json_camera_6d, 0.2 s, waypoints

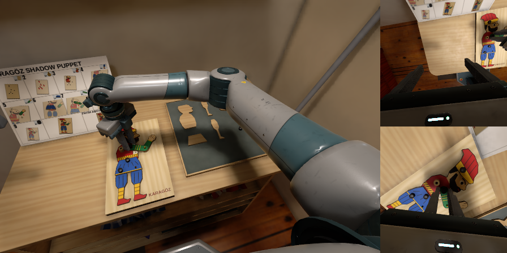R -237 69 678, 0 66 75, 41 -69 60, 24. L -523 3 406, 0 66 75, 96 -21 18, 128. Base. Head -16 49. Camera 605, 0 -66 -75
{"right": {"position": [-0.237, 0.069, 0.678], "rotation": [-0.912, -0.309, 0.270, 0.410, -0.687, 0.600], "gripper": 0.024}, "left": {"position": [-0.523, 0.003, 0.406], "rotation": [-0.276, -0.723, 0.633, 0.961, -0.206, 0.184], "gripper": 0.128}, "base": [0.000, 0.000, 0.000], "head": [-0.279, 0.849]}

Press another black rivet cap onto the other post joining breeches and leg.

{"right": {"position": [-0.235, 0.056, 0.664], "rotation": [-0.912, -0.310, 0.269, 0.410, -0.686, 0.601], "gripper": 0.024}, "left": {"position": [-0.523, 0.003, 0.406], "rotation": [-0.276, -0.723, 0.633, 0.961, -0.205, 0.184], "gripper": 0.128}, "base": [0.000, 0.000, 0.000], "head": [-0.279, 0.849]}
